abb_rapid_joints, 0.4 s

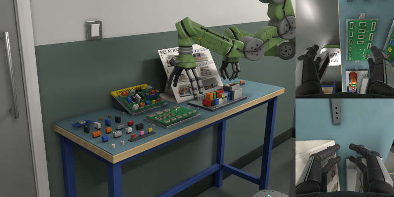R joints -17 -9 35 84 125 141 -37, 444 -83 82, 0 1 -100, -100 1 0, 22, tips 18 -19 146, 18 19 147, -18 19 147, -18 -19 147. L joints 58 -23 70 67 117 151 -124, 279 518 164, 0 0 -100, 100 -4 0, 126, tips 18 74 147, 18 -74 147, -18 -74 147, -18 74 147. Torso joints 830. Base. Camera -622 1595 545, 69 -66 -29, -69 -72 -1
T_ROB_R: MoveAbsJ [-17.1,-8.7,34.6,83.9,125.4,141.4,-37.2], vmax, fine, tool0;
T_ROB_R: g_MoveTo 21.9;
T_ROB_R: Set_thumb [18.2,-19.0,146.5];
T_ROB_R: Set_index [18.4,18.9,146.7];
T_ROB_R: Set_middle [-18.4,18.9,146.7];
T_ROB_R: Set_ring [-18.4,-18.8,146.7];
T_ROB_L: MoveAbsJ [58.4,-22.9,70.2,66.9,117.1,151.5,-123.9], vmax, fine, tool0;
T_ROB_L: g_MoveTo 126.1;
T_ROB_L: Set_thumb [18.4,74.0,146.6];
T_ROB_L: Set_index [18.4,-74.1,146.5];
T_ROB_L: Set_middle [-18.4,-74.1,146.5];
T_ROB_L: Set_ring [-18.4,74.1,146.5];
Set_torso [829.7];
Set_base [0.0,0.0,0.0];

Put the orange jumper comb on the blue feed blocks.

T_ROB_R: MoveAbsJ [-1.4,-9.9,34.8,82.6,128.0,137.2,-50.0], vmax, fine, tool0;
T_ROB_R: g_MoveTo 21.8;
T_ROB_R: Set_thumb [18.2,-19.1,146.5];
T_ROB_R: Set_index [18.4,19.1,147.2];
T_ROB_R: Set_middle [-18.4,18.4,146.2];
T_ROB_R: Set_ring [-18.4,-19.4,146.9];
T_ROB_L: MoveAbsJ [58.4,-22.8,70.1,67.0,117.2,151.4,-123.8], vmax, fine, tool0;
Set_base [-0.1,0.0,0.0];
